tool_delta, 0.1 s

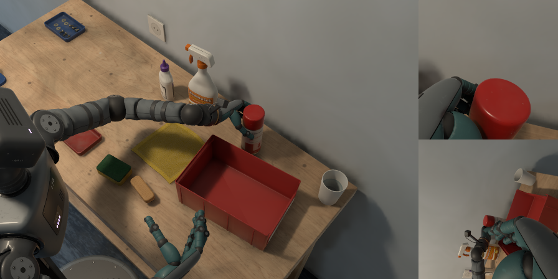R -72 865 406, -26 -14 96, 87 40 29, 96, tips 15 -12 123, 21 106 124, 4 106 125, -13 107 122, -28 104 102. L 136 1101 829, 74 62 -26, -33 0 -94, 58, tips 14 -4 124, 21 -76 125, 4 -78 125, -12 -76 122, -28 -88 110. Camera 1227, 0 82 58, 100 0 0

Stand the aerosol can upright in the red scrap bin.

R500499500500500500500 L533505480494500504485t501461493i499520496m501512498r501506499l500500500
